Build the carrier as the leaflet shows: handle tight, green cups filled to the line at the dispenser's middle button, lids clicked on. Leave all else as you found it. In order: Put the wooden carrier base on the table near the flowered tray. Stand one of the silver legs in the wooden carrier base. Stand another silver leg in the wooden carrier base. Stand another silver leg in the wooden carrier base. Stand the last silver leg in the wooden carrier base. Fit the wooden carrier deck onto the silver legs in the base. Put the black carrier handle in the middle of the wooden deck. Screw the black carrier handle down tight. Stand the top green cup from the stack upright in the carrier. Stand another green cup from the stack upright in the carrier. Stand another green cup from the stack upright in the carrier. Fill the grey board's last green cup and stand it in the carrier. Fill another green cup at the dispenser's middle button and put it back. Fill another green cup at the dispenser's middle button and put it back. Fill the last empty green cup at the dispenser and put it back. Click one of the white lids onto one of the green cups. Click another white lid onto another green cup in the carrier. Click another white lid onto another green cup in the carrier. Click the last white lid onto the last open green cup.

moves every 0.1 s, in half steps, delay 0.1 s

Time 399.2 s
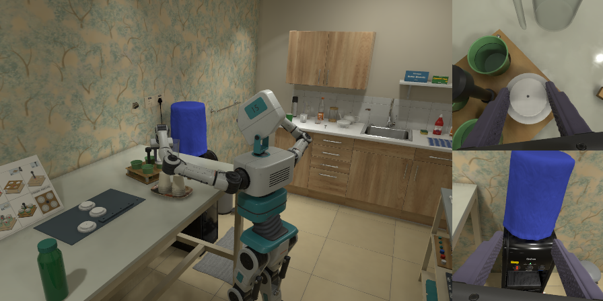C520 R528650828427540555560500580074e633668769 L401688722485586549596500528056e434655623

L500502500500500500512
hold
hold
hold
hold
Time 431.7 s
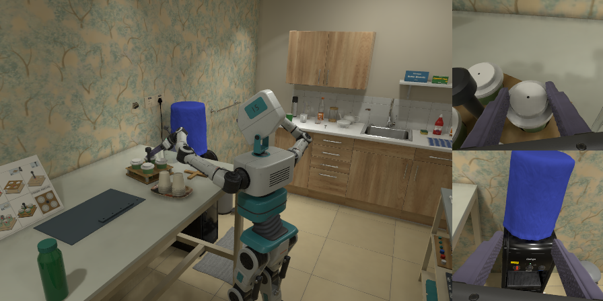C520 R528650828427540555560500580074e633668769 L378687737419558505506500600055e447657661

hold
hold
L500500500
L503478509
L507454519500500500504
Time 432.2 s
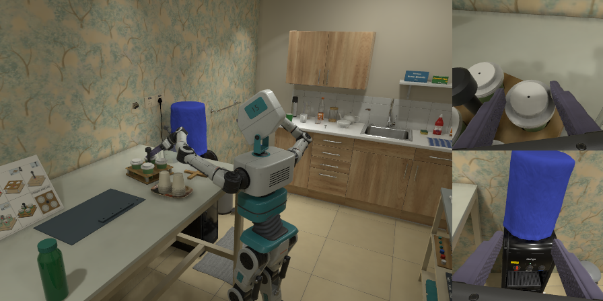C520 R528650828427540555560500580074e633668769 L378687737419559504506500600068e447656661

L520442524
L535442521500500500514
L560444519
L580448519500500500514
L590448520
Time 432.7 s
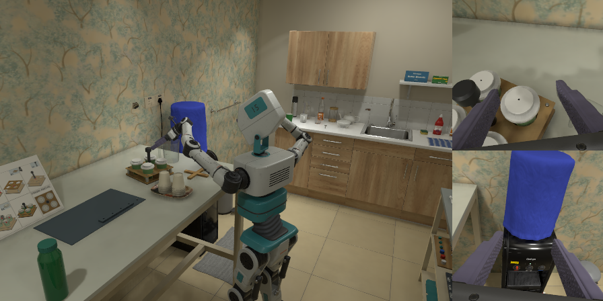C520 R528650828427540555560499580074e633668769 L388672743419559505506500600097e455650667

L592448521
L590450520500500500500
L586452518
L577458514
L559466511
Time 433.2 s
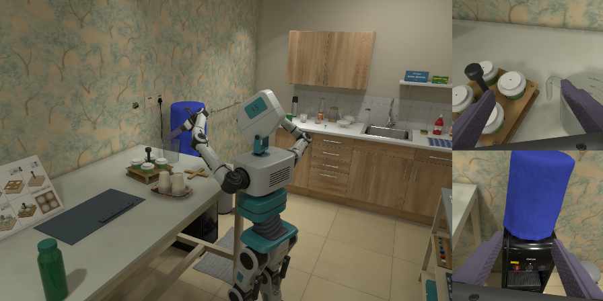C520 R528650828427540555560500580074e633668769 L413658748419559505506500600100e465642672

L531482508
L509494504
L500500500
hold
hold
